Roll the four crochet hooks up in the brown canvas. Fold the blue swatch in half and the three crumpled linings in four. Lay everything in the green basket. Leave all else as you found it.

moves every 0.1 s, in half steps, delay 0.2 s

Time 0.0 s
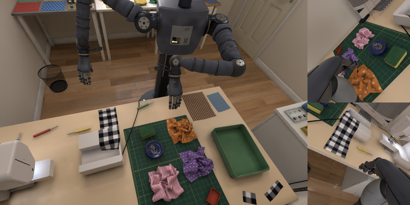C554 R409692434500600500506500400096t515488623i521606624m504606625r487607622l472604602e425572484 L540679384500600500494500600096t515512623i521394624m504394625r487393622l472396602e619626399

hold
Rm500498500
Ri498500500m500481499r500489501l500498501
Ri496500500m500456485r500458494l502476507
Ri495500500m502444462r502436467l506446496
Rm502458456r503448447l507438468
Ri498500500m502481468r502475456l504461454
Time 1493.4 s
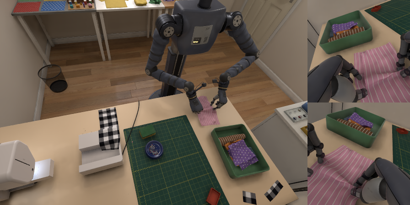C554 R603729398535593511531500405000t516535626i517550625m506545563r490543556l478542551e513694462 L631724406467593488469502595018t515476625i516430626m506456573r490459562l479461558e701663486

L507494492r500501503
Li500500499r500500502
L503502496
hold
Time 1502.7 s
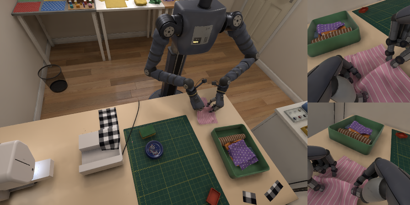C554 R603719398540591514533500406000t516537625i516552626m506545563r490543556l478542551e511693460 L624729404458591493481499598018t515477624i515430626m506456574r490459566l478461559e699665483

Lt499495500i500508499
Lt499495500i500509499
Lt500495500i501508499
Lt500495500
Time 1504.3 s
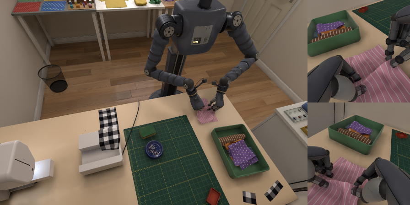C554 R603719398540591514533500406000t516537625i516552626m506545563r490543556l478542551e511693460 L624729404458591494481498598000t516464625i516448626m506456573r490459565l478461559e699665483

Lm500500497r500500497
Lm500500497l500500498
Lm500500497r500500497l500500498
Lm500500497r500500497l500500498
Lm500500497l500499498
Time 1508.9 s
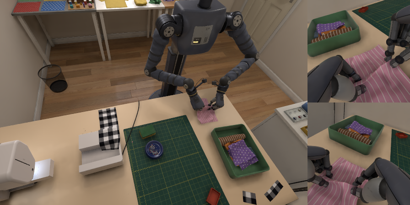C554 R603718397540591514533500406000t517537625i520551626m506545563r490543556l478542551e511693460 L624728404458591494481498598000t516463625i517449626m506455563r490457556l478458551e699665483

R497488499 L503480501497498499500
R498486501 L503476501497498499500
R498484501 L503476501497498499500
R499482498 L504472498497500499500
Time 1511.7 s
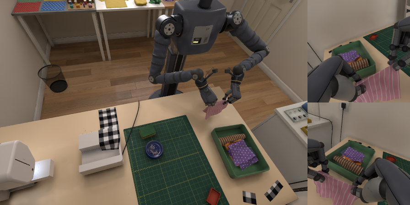C554 R609688386543590502533486407000t517537625i520551626m506545563r490543556l478542551e519691440 L633693392463590478480515597000t516463625i517449626m506455563r490457556l478458551e708652480

hold
L500498500
hold
hold
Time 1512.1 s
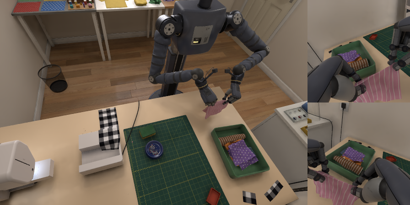C554 R609688386543590502533486407000t517537625i520551626m506545563r490543556l478542551e519691440 L633693393463590478480515597000t516463625i517449626m506455563r490457556l478458551e708652480

hold
hold
hold
hold
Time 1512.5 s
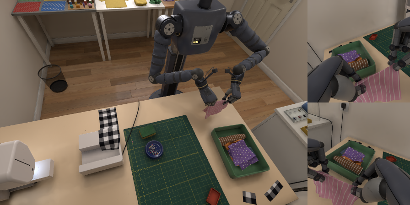C554 R609688386543590502533486407000t517537625i520551626m506545563r490543556l478542551e519691440 L633692393463590478480515597000t516463625i517449626m506455563r490457556l478458551e708652480

hold
hold
hold
hold
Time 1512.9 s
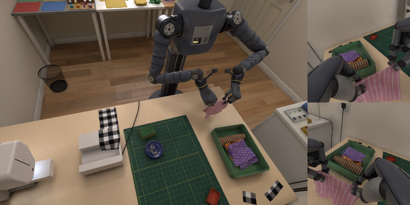C554 R609688386543590502533486407000t517537625i520551626m506545563r490543556l478542551e519691440 L633692393463590478480515597000t516463625i517449626m506455563r490457556l478458551e708652480

R505494493497500499500 L505494493
R509488486496500500500 L510488486497500499500
R512484480496500500500 L514484479495500498500
R513484477495500498500 L513484477493500499500
R513482477495500498500 L514484475493500499500
R514482475495500498500e503488467 L516482474495500498500
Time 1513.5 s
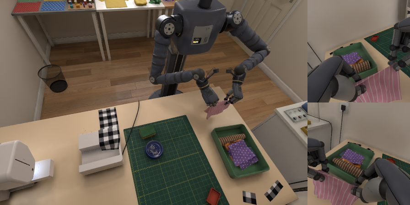C554 R611685383543590500533484407000t517537625i520551626m506545563r490543556l478542551e522690437 L635690389463590476480518596000t516463625i517449626m506455563r490457556l478458551e708650479

R517482471492500497500e495480455 L517480471495500498500
R515482468492500497500e500482462 L519482467492500497500
R516480467492500497500e511488474 L518482466492500497500
R518482466492500497500e518490477 L520482465492500497500
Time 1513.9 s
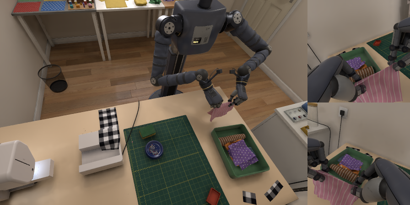C554 R615681377545589495533478408000t517537625i520551626m506545563r490543556l478542551e523687429 L638686383464589472480522595000t516463625i517449626m506455563r490457556l478458551e709649477

R519484463492500497500t499517494i500484493e518490479 L521482462492500497500
R520484460492500497500t499515495i499486494e516488478 L522484459492500497500
R521484458492500497500t500517494i501484493e508480467 L523484457490500498500
R521486453490502498500t501519493i503481492e499474460 L524486456490500498500
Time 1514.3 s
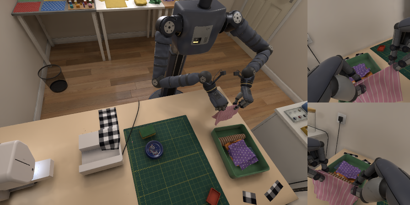C554 R619678369546588491533473409000t516537625i517552626m506545563r490543556l478542551e526684424 L642682375466588467481528594000t516463625i517449626m506455563r490457556l478458551e708648474

R522488450489502497500t501521492i504479491e504476464 L523488454489500497500
R522488450489500497500t502523491i504477489 L524488451489498497500
R523488450489500497500t501525490i503475488e513480473 L525488449489500497500
R524488447489500497500t502526489i505474487e506472463 L527488448489500497500
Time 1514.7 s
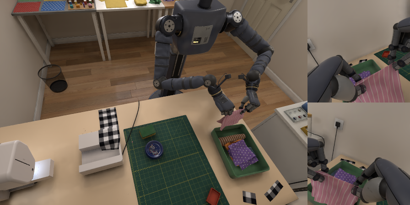C554 R624675358548586484532466411000t516538625i518552626m506545563r490543556l478542551e528679417 L647679364467586460482535592000t516463625i517449626m506455563r490457556l478458551e707647470

R523490445489500497500i505474487e507472465 L524488447489500497500
R521490444489500497500e514478475 L523490445489500497500
R519490445487500498500e520482483 L524490447489500497500
R519492445489500497500e521484484 L522492448490498498500
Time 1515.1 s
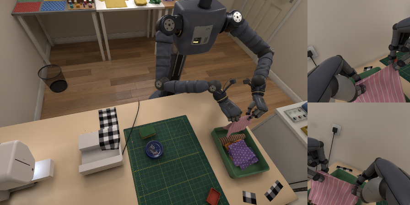C554 R629672347549584478531459414000t516538625i517552626m506545563r490543556l478542551e530674410 L653677353469583454483543589000t516463625i517449626m506455563r490457556l478458551e705647465

R517494446489502497500e520482483 L520494447490498498500
R517494446490502498500e522480482 L520494447490500498500
R517494446492500497500 L520492447492500497500
R517494446492500497500 L520494447492500497500
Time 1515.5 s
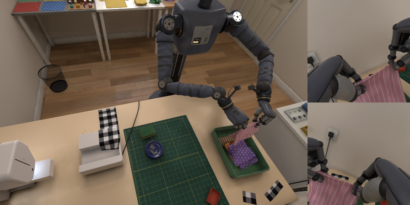C554 R633671335551581471530452418000t516538625i517551626m506545563r490543556l478542551e535670406 L657675341470580448483549585000t516463625i517449626m506455563r490457556l478458551e701647458

R515494447492500497500 L518494448492500497500
R513496448492500497500 L517494451492498497500
R513496451492502497500 L515494451492498497500
R513496455492502497500 L514496454492500497500
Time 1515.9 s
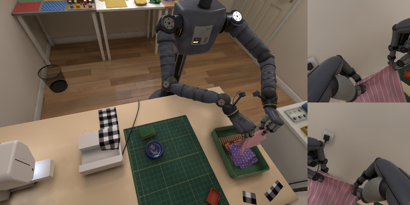C554 R637670323552579467530447421000t516538625i517551626m506545563r490543556l478542551e540664402 L661673329471577444484554583000t516463625i517449626m506455563r490457556l478458551e697645451

R510496459492500497500 L515496459492500497500
R509498461493500499500 L513496464
R507496465495500498500 L510496468496500500500
R507498469 L508496469495500498500
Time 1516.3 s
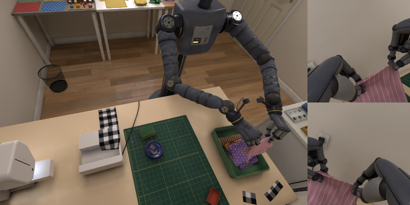C554 R640669313553576463529442424000t516538625i517551626m506545563r490543556l478542551e546659399 L664673319473575439485559579000t516463625i517449626m506455563r490457556l478458551e692643444

R506498472497500499500 L509500473
R507498474 L508498476
R506498477497502499500t502523491i505477490 L509498477497498499500
R503498480t502525490i505475488 L508496480
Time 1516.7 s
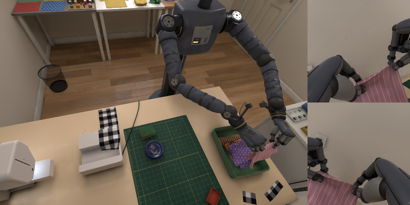C554 R641668307554575461529440425000t516538625i517551626m506545563r490543556l478542551e550654397 L665672312473573438486561578000t516463625i517449626m506455563r490457556l478458551e688640438

R502500483497500499500t502523491i505477490 L505500484
R502498486t502522492i504480491 L504496487497500499500
Rt502524491i504478490 L503498492
R499498498t502526489i505476488
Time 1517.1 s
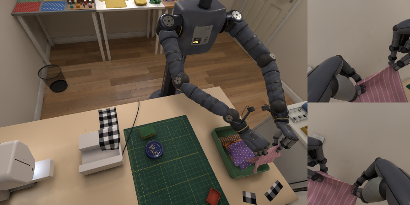C554 R642668302554574460528439426000t516537625i517551625m506545563r490543556l478542551e553650396 L667672308474573437485562577000t516463625i517449626m506455563r490457556l478458551e685638435

Rt502527489i505474488
Rt501520493i503481492
Rt501518494i503483493
Rt501517494i503484494
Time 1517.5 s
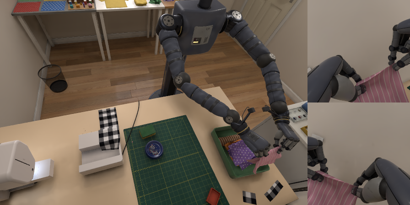C554 R643668302554574460528439426000t516537625i517551626m506545563r490543556l478542551e553650396 L667671307474572436485563577000t516463625i517449626m506455563r490457556l478458551e684638434

R500510500t500515495i501487495e499508498 L501510502e502506499
R500526500e499524498 L501526502e502522499
R499542498t501518494i503484494e500540500 L500542500e499538498
R499550498t501520493i503482493e501546502 L502550499e497546499
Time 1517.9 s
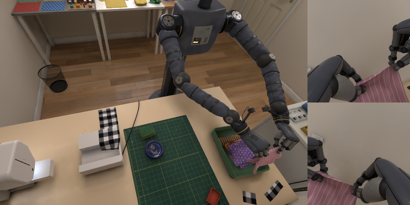C554 R643669302554574460528439426000t516536625i517551625m506545563r490543556l478542551e553652396 L667673308474572436486562577000t516463625i517449626m506455563r490457556l478458551e684640434

R500552500t502522492i504480491e501546502 L502552499e497546499
R498544501t500516495i502486495e500544500 L501546502e500544500
R498538501t500516495e498542501 L499540503e500540500
R498530501t501517495i503485494e496538497 L501530502500500500500e504532500
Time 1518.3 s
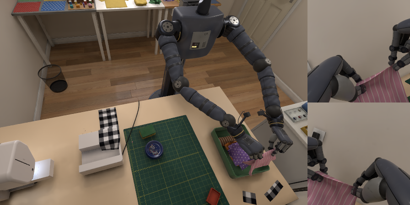C554 R643680302554574460528439426000t516537625i517551625m506545563r490543556l478542551e553662396 L667684307474572436486562577000t516463625i517449626m506455563r490457556l478458551e684650434

Rt501520493i503482492e496526497 Le506520499
Rt501522492i503479491
Rt499515495i500485494
Rt499514495
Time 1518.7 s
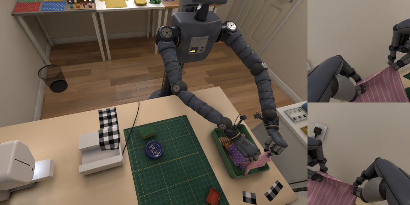C554 R642686302554574460528439426000t517538626i519552626m506545563r490543556l478542551e553668396 L667689307474572436485562577000t516463625i517449626m506455563r490457556l478458551e684655434

hold
Rt499516495
hold
L500500500
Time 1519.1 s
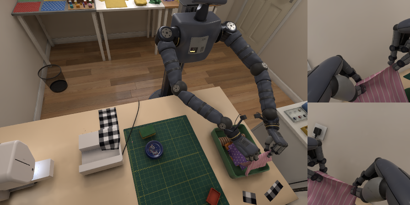C554 R642685302554574460528439426000t517536626i519550625m506545563r490543556l478542551e553667396 L667689308474572436485562577000t516463625i517449626m506455563r490457556l478458551e684655434

hold
R500500500
hold
hold
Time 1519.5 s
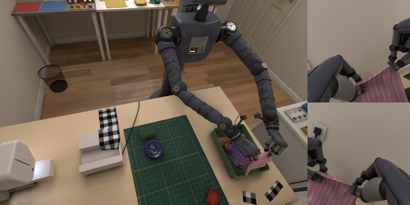C554 R642685302554574460528439426000t517536626i520550625m506545563r490543556l478542551e553667396 L667689307473572436485562577000t516463625i517449626m506455563r490457556l478458551e684655434

hold
hold
hold
hold
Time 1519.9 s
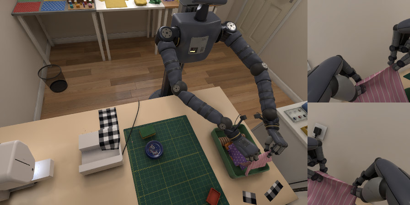C554 R642685302554574460528439426000t517536626i520550625m506545563r490543556l478542551e553667396 L667689307473572436485562577000t516463625i517449626m506455563r490457556l478458551e684655434

hold
hold
hold
hold
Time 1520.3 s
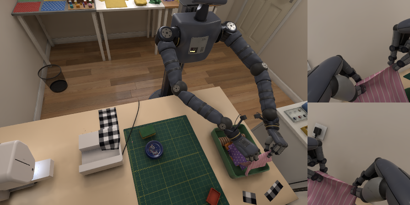C554 R642685302554574460528439426000t517536626i520550625m506545563r490543556l478542551e553667396 L667689307474572436485562577000t516463625i517449626m506455563r490457556l478458551e684655434

hold
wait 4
R500504500 L500504500
R498506501 L501510502
R499510503498500501500 L501512502
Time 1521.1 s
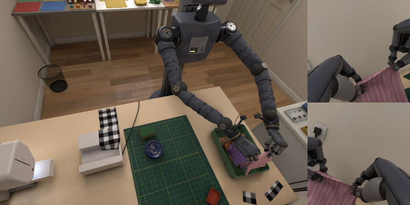C554 R642686302554574460528439426000t517536626i520550625m506545563r490543556l478542551e553667396 L667689307473572436485562577000t516463625i517449625m506455563r490457556l478458551e684655434

R499510503 L501512502
R499510503 L499514503498500501500
R499510503499500498500 L499516503497500499500
R498512505 L499514503
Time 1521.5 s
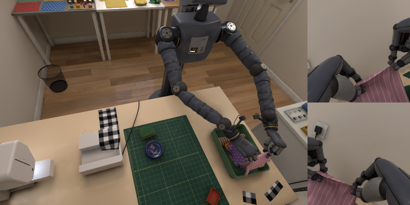C554 R642688302554574459528438427000t517536626i520550625m506545563r490543556l478542551e553669397 L667692308473572436485563577000t516463625i517449625m506455563r490457556l478458551e683657434

R498512505 L500512504
R498508505498500501500 L500510504
R497508508 L498510505
R497508511 L497510508
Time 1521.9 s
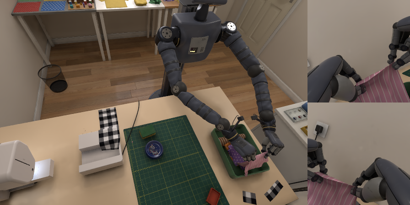C554 R642690303555573459528438427000t517536626i520550625m506545563r490543556l478542551e553670398 L667695308474572435486563576000t516463625i517449625m506455563r490457556l478458551e683659435

R496508513 L498508513
R495506516 L495506516
R494506519 L496506518
R494506519 L496506518
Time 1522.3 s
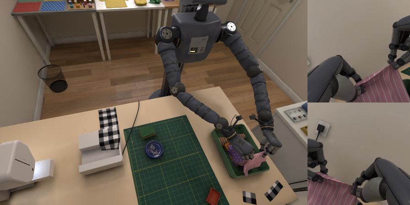C554 R642692306554573458528438427000t517536626i520550625m506545563r490543556l478542551e551675400 L666697311474572435486563576000t516463625i517449625m506455563r490457556l478458551e684663438

R494508519 L496508518
R494508519502500499500 L496508518
R494510519 L498508517501500502500
R496512518503500501500 L497512515503500501500
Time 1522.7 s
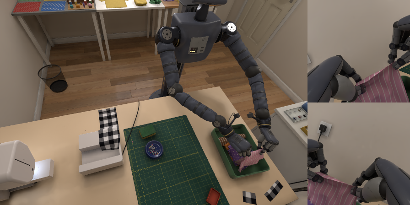C554 R641694310554573459528438427000t517536626i520550625m506545563r490543556l478542551e549679402 L665698315474572435486563576000t516463625i517449625m506455563r490457556l478458551e685668442

R495512516 L497512515503500501500
R495512516503500501500 L495512516503500501500
R495512516503500501500 L497512515503500501500
R495510516505500502500 L496512513504500500500
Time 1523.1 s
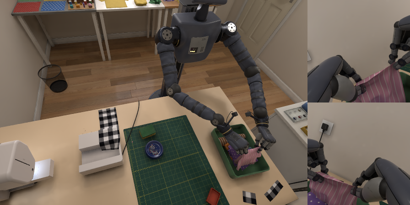C554 R640696314554574460528439426000t517536626i520550625m506545563r490543556l478542551e547683405 L664701318473573437485562577000t516463625i517449625m506455563r490457556l478458551e687670445

R497514515505500502500 L498512513505500502500
R496512513505500502500t499518494i500485494e488504499 L497510511505500502500
R495512512505500502500t499516495i500486495 L497512511505500502500
R495510512505500502500 L497510511505500502500
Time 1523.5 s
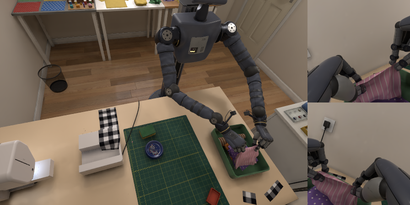C554 R639699317553576463529442424000t517536626i519550625m506545563r490543556l478542551e546685406 L664704321473575439485559579000t516463625i517449625m506455563r490457556l478458551e688671447

R497512511505500502500 L498510510505500502500
R498510510504500500500 L498510510
R498510510504500500500 L497508508503500501500
R497508508 L497508508504500500500
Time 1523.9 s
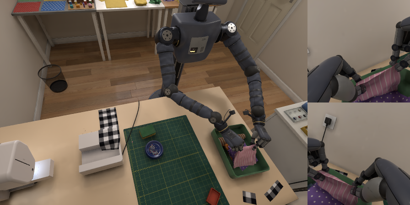C554 R638702319553578465529445422000t518536626i521550625m506545563r490543556l478542551e544686406 L663706323472576442484556581000t516463625i517449625m506455563r490457556l478458551e689671448

R497506508503500501500 L498506505
R498504505 L499504503503502501500
hold
R500500500 L501500502500500500500
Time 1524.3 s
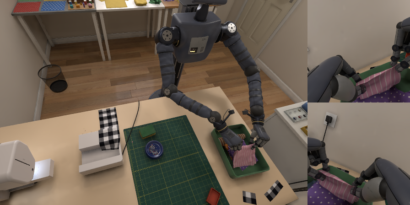C554 R638703321552579467529447420000t518536626i521550625m506545563r490543556l478542551e544687407 L663708324471578444484554583000t516463625i517449625m506455563r490457556l478458551e689671448

hold
L500500500
hold
hold
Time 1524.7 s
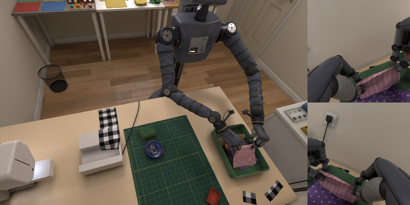C554 R638703321552579467529447420000t518536626i521550625m506545563r490543556l478542551e544687407 L663708324471578444484554583000t516463625i517449625m506455563r490457556l478458551e690671448

hold
R497504504503500501500 L499502503
R497508506 L499506507503500501500
R496512509503500501500 L498510510505500502500
R497512511504500503500 L497510511
R495514512505500502500 L497512511505500502500
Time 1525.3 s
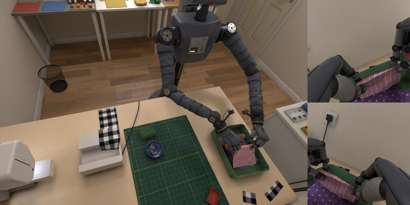C554 R637704322552579468530448420000t518536626i521550625m506545563r490543556l478542551e543688408 L662709325471578445484553583000t516463625i517449625m506455563r490457556l478458551e690671449

R495516512505500502500 L497512511505500502500
R496516513505500502500 L495512512505500502500
R494514514505500502500 L496514513505500502500e509494504
R494514514507500501500 L496512513505500502500e509492504
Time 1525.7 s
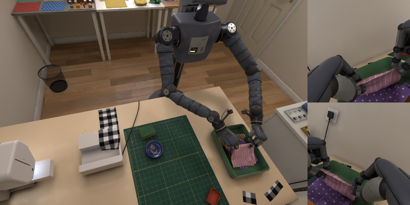C554 R637708325551581471530452418000t518536626i521550625m506545563r490543556l478542551e542689409 L662711327470580448483550585000t516463625i517449625m506455563r490457556l478458551e691671450

R496516513507500501500 L498510513505500502500e507494505
R497514515505500502500 L498510513507500501500e507496505
R495514516505500502500 L496510513507500501500
R495512516505498502500 L496510513505500502500
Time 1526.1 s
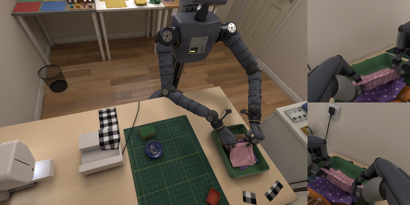C554 R636711328550583475530456416000t518536626i521550625m506545563r490543556l478542551e541691410 L661714330469582451482546587000t516463625i517449625m506455563r490457556l478458551e692670451

R496510513505498502500 L498510513505500502500
R497510511505500502500 L498508510505500502500
R497508511505500502500 L498506510505500502500
R498506510505500502500 L499504507
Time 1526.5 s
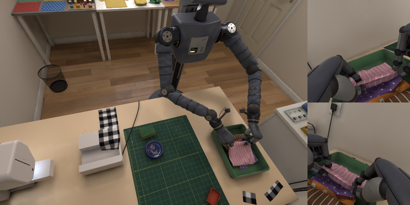C554 R635713331550584478531459414000t518536626i521550625m506545563r490543556l478542551e540692411 L660716333469583454482542589000t516463625i517449625m506455563r490457556l478458551e693670452

R497506506 L498504505503500501500
R498504505 L498504505503500501500
R497504504
L499500503
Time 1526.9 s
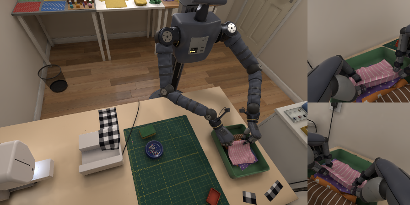C554 R635715333549585481532462413000t518536626i521550625m506545563r490543556l478542551e539692412 L660717335468584457482539590000t516463625i517449625m506455563r490457556l478458551e694670452

R498500501
hold
hold
Lt502476490i505523489
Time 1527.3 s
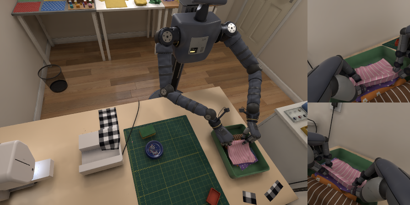C554 R634716333549585481532462413000t518536626i521550625m506545563r490543556l478542551e539693412 L660718335468584457482539590000t516463625i517449625m506455563r490457556l478458551e694670452

Rt498509496i497493497m500499503r500499502l500499501 Lt501486494i503513494m500501503r500501502l501501501
Rt498495498i496509500m500498507r500498505l500499503 L500498500t499505499i499491500m500501506r500501503l501503503
Rt497486499i495521501m500499507r500496507l501497506 Lt499518500i498477500m500502508r500502508l501502505
Rt499485499i497526500m500499508r500498507l501498507 Lt498521500i496474499m500501508r500501505
Ri498517499m500500503r500499505 Lm500500506l500501503
Rt500495500i499505499m500500502r500501503 Lt499507500i499493500m500500502r500500502l500500502
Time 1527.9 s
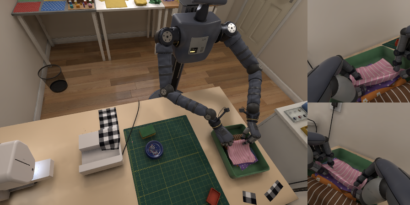C554 R634716333549585481532462413009t515529625i516562626m506544569r490540561l479539555e539693412 L660718335468585457482539590011t516472624i516436626m506457570r490459561l479460555e694670452

Rt500499500m500500502r500500502 Lt500501500m500499502r500500502
Rl500500501 Lm500500501r500500502l500500502
Ri500499500 Lr500500502
L501498502
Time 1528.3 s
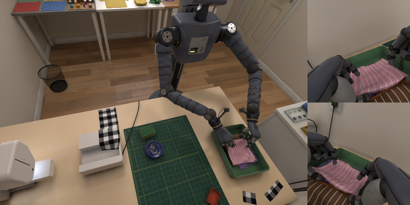C554 R634716333549585481532462413022t515521624i515573625m506543573r490540566l479539559e539693412 L660718335468585457482539590028t515483624i515423625m506456574r490459564l478460558e694670452

R500498500 Ll501500501
R498498501 L501496502
R498496501 L499496503
L499496503
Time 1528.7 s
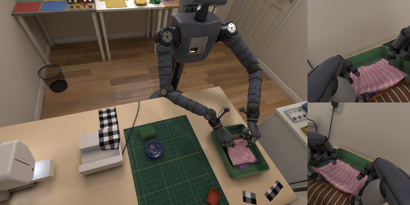C554 R634715333549585481532462413022t515521624i515573625m506543574r490540566l479539560e539693412 L660717335468584457482539590028t515483624i515423626m506457574r490459566l479461559e695670453

R499496503 L500496504
R497496504 L500496504
R496496502 L500496504
R496496502 L501494506
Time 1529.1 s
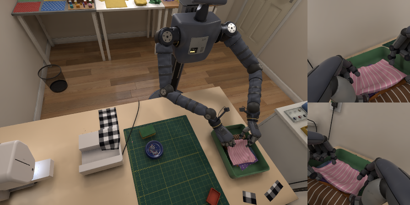C554 R634715334549585480532462413022t515521624i515573625m506543574r490540566l479539560e538693412 L660716336468584457482539590028t515483624i515423626m506457574r490459566l479461559e695669453

R496494502 L503494505
R497494504 L501494506
R497494504 L501492506
R497494504 L502492508
